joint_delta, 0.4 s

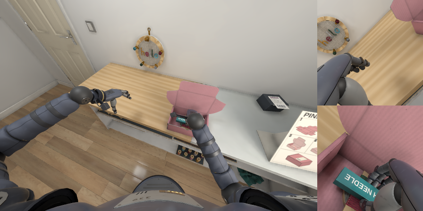R joints 6 13 -22 119 -13 -88 40, 487 -183 48, 7 -2 -100, 95 -32 7, 30, tips 15 23 124, 21 67 125, 4 68 125, -12 68 122, -27 64 109. L joints 42 61 -47 117 61 -52 13, 525 209 167, 14 -10 -99, -81 57 -17, 96, tips 15 12 123, 21 -106 124, 4 -107 125, -13 -107 121, -28 -104 102. Torso joints 725. Base. Head 0 50. Camera 127 0 632, 64 0 -77, 0 -100 0

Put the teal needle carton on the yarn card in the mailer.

R500500500500500500500509t500494500i500505500m500505500r500506500l500506500 Lt500501500i500500500m500499500r500500500l500500500 E501500
